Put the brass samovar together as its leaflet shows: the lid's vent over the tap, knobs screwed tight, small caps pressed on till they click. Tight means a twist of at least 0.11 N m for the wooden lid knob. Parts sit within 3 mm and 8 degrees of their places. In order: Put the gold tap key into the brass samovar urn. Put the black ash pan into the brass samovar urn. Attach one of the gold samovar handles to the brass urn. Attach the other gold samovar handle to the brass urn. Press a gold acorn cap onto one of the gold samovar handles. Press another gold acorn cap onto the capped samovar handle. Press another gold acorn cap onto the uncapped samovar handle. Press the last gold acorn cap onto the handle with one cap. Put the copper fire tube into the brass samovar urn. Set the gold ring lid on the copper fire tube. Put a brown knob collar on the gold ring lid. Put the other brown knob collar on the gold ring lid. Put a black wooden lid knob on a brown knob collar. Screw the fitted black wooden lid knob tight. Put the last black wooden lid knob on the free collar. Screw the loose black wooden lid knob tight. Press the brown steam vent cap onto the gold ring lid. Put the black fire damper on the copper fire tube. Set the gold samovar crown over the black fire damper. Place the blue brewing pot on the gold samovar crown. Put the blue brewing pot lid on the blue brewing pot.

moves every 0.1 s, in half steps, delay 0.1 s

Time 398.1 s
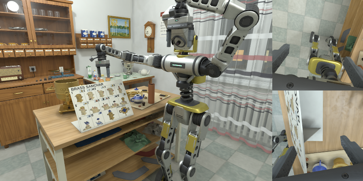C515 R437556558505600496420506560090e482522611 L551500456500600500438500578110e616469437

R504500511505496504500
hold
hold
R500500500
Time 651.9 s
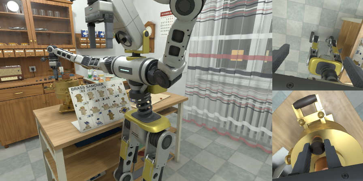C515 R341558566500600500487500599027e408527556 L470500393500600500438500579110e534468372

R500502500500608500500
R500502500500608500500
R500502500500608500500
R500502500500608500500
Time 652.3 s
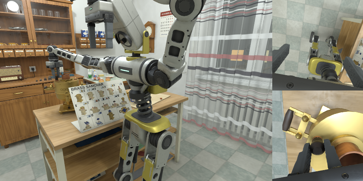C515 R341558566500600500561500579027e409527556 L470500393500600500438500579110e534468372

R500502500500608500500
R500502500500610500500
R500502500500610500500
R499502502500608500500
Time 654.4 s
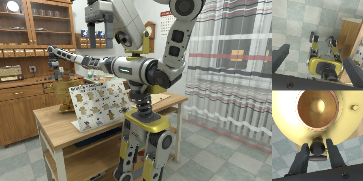C515 R341558566500600500566500425035e408528556 L470500393500600500438500579110e534468372

R501500498500392500500
R500500500500392500500
R500500500500392500500
R500500500500392500500
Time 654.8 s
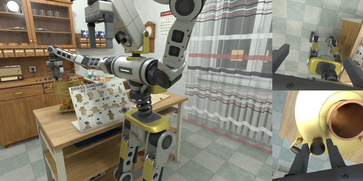C515 R341558566500600500600500494035e408528556 L470500393500600500438500579110e534468372

R500500500502392501500
R500500500500392500500
R500500500500392500500
R500500500500392500500
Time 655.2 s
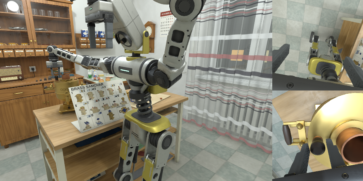C515 R341558566500600500581500559035e408528556 L470500393500600500438500579110e534468372

R500500500500390500500
R500500500500390500500
R500500500500392500500
R500500500500392500500
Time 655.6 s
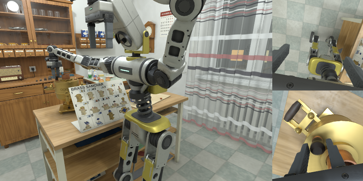C515 R341558566500600500515500599035e408528556 L470500393500600500438500579110e534468372

R500500500500392500500
R500500500500392500500
R500500500500392500500
R500500500500392500500
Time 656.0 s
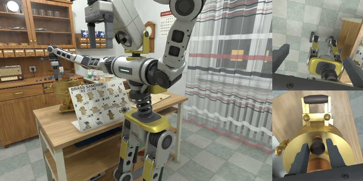C515 R341558566500600500440500580035e408528556 L470500393500600500438500579110e534468372

R500500500500392500500
R500500500499392502500
R500500500499392502500
R499500502502392501500
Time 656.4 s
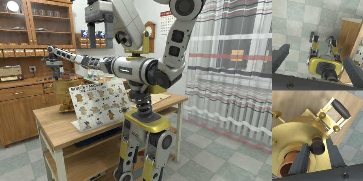C515 R341558566500600500400500504035e408527556 L470500393500600500438500579110e534468372

R500500500502392501500
R501500498500392500500
R500500500500398500481
R500500500500434500500
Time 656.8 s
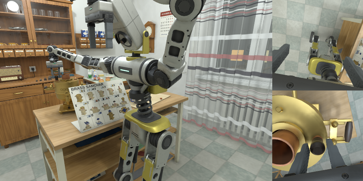C515 R341558566500600500420500440035e408527556 L470500393500600500438500579110e534468372

hold
hold
R500500500500508500500
R500500500500544500500
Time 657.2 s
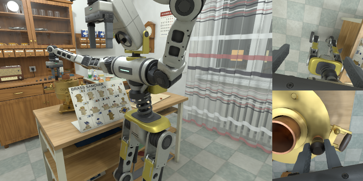C515 R341558566500600500441500419027e408527556 L470500393500600500438500579110e534468372

R500502500500584500500e502496501
R500502500500604500500
R500502500500608500500
R500502500500608500500
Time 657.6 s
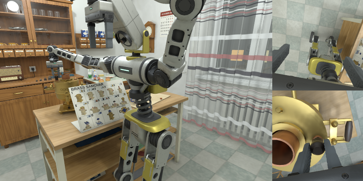C515 R341558566500600500409500458027e409527556 L470499393500600500438500579110e534468372

R500502500500608500500
R500502500498608499500
R500502500498608499500
R500502500500610500500
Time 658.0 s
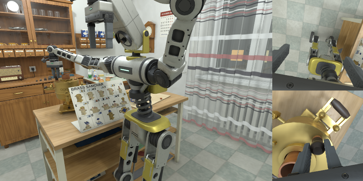C515 R341558566500600500406500535027e408527556 L470500393500600500438500579110e534468372

R500502500500610500500
R500502500500608500500
R500502500500608500500e500496500 Le500502500
R500502500500608500500
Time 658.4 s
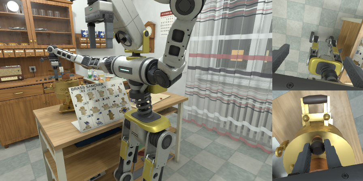C515 R341558566500600500459500591027e408528556 L470500393500600500438500579110e534468372

R500502500500608500500
R500502500498608499500
R500502500498610499500
R500502500498610499500
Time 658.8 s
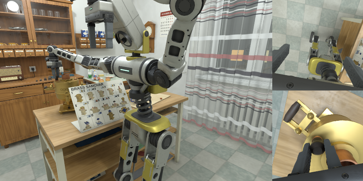C515 R341558566500600500536500593027e408527556 L470500393500600500438500579110e534468372

R500502500500608500500
R500502500500608500500
R500502500500608500500
R500502500500608500500
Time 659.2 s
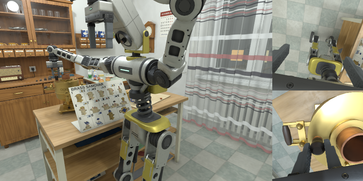C515 R341558566500600500592500540027e408528556 L470500393500600500438500579110e534468372

R500502500500608500500
R500502500500610500500e501496503
R500502500500610500500
R500502500500608500500
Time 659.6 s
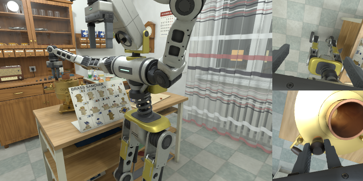C515 R341558566500600500593500463027e408528556 L470500393500600500438500579110e534468372

R500502500500600500500
R500502500500566500500
hold
hold
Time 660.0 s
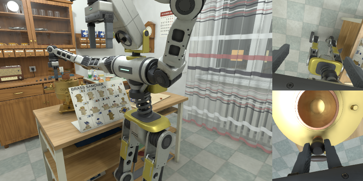C515 R341558566500600500551500414027e408528556 L470500393500600500438500579110e534467372

hold
R500500500500520500500
R500500500500536500500
R500500500500542500500
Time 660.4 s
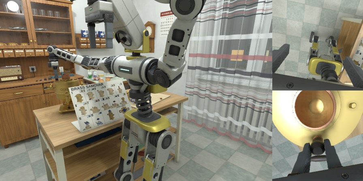C515 R341558566500600500542500409027e408528556 L470500393500600500438500579110e534467372

R500500500500538500500
R500500500500524500500
R500500500500510500500
hold
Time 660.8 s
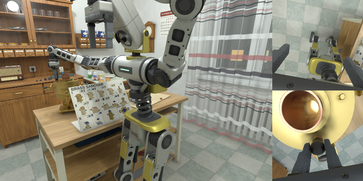C515 R341558566500600500522500402027e408528555 L470500393500600500438500579110e534467372

hold
R500500500500502500513
hold
hold
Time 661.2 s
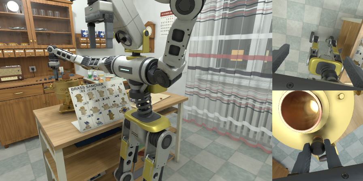C515 R341558566500600500521500402039e408528555 L470500393500600500438500579110e534467372

hold
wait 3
R498498499
R500484500
R501470498e491490492
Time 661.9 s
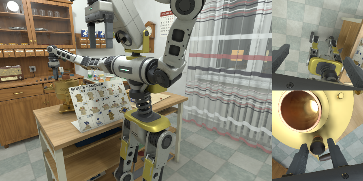C515 R341558566500600500520500402040e408528555 L470500393500600500438500579110e534467372

R500464496e494480493 Le501498498
R501468494e498474499 Le501502498
R502470494e502474501 Le499504502
R502472494e504474502 Le497502501
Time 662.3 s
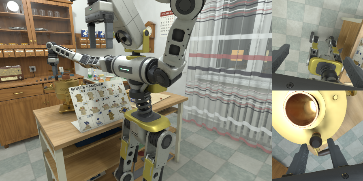C515 R341551565500600500520500402040e406525554 L470500393500600500438500579110e535467371

R502472494e501474498
R503472488500490500500e506474502 Le498500499
R506474476500470500500e508478506
R510478467500456500500e511484509
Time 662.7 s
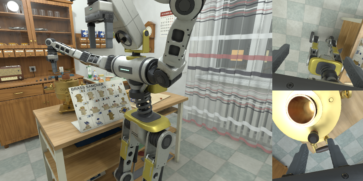C515 R342544562500600500530500404040e407518555 L470500393500600500438500579110e534468371

R514488454500444500500e516492513
R517500440500430500500e519500517
R520508428500420500500
R523512423498416499500
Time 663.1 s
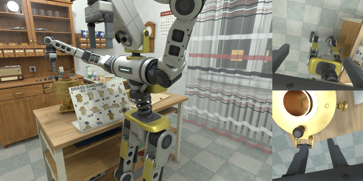C515 R345543552500600501566501424040e410518557 L470500393500600500438500579110e534468371

R523514423501416498500
R521514422500416500500
R522514420498416499500
R523514421498418499500
